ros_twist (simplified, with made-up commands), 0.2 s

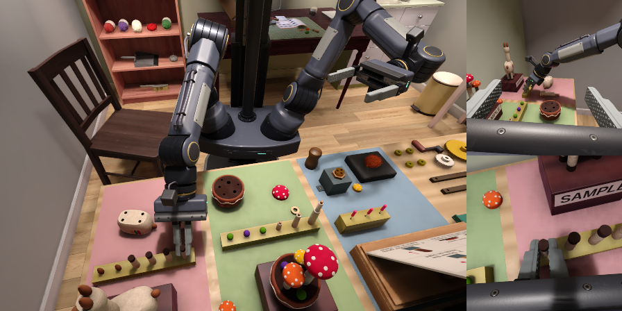R 669 -179 55, 66 4 -75, 6 -100 0, 11. L 392 199 315, 38 -92 -7, -92 -37 -13, 110. Base. Camera 881 -75 591, -69 1 -73, -1 100 2

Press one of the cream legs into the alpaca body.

right_twist: {linear: {x: -0.001, y: -0.007, z: 0.071}, angular: {x: 0.00, y: 0.00, z: 0.00}}
right_gripper: {position: 0.000}
left_twist: {linear: {x: 0.000, y: 0.000, z: 0.000}, angular: {x: 0.00, y: 0.00, z: 0.00}}
left_gripper: {position: 0.110}
cmd_vel: {linear: {x: 0.000, y: 0.000}, angular: {z: 0.00}}
